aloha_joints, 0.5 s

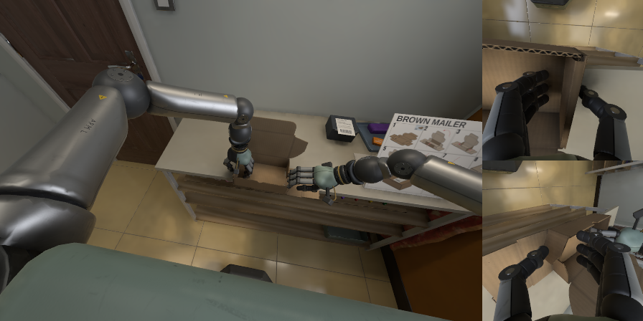R joints 69 63 -89 111 -41 13 47, 487 -133 874, 8 70 -70, -2 71 71, 45, tips 0 -32 145, 23 30 146, 0 30 147, -23 30 146. L joints 92 18 -113 87 -69 2 68, 548 96 822, 1 3 -100, 2 100 3, 45, tips 0 32 145, 23 -30 146, 0 -30 146, -23 -30 147. Torso joints 723. Base. Head 10 52. Camera 129 12 1442, 60 11 -79, 17 -99 0
[1.609, 0.312, -1.974, 1.511, -1.205, 0.033, 1.184, 0.35, 0.000, 0.032, 0.145, 0.023, -0.030, 0.146, 0.000, -0.030, 0.146, -0.023, -0.030, 0.147, 1.211, 1.092, -1.559, 1.935, -0.712, 0.227, 0.812, 0.35, 0.000, -0.032, 0.145, 0.023, 0.030, 0.146, 0.000, 0.030, 0.147, -0.023, 0.030, 0.146, 0.723, 0.000, 0.000, 0.000, 0.173, 0.909]

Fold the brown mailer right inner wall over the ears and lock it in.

[1.594, 0.300, -1.983, 1.488, -1.196, 0.029, 1.175, 0.36, 0.000, 0.032, 0.145, 0.023, -0.032, 0.147, 0.000, -0.031, 0.146, -0.023, -0.032, 0.147, 1.213, 1.089, -1.559, 1.929, -0.714, 0.230, 0.812, 0.35, 0.000, -0.032, 0.145, 0.023, 0.030, 0.146, 0.000, 0.030, 0.147, -0.023, 0.030, 0.146, 0.723, 0.000, 0.000, 0.000, 0.171, 0.911]
